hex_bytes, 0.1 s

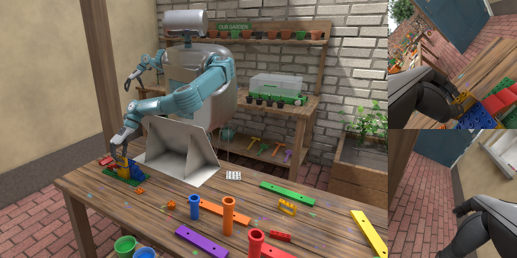R -429 437 1756, 0 100 1, -90 0 -43, 96, tips 15 -12 123, 21 106 124, 4 106 125. L -333 542 961, -1 100 -2, 59 3 81, 11, tips 16 -33 124, 24 -60 125, 6 -59 125. Base. Camera 654, -1 40 92, 100 2 0

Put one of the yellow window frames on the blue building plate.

800800800800800800000800800800800800800800800800800800800800800800DDC8018108038017F1801800800800800800800
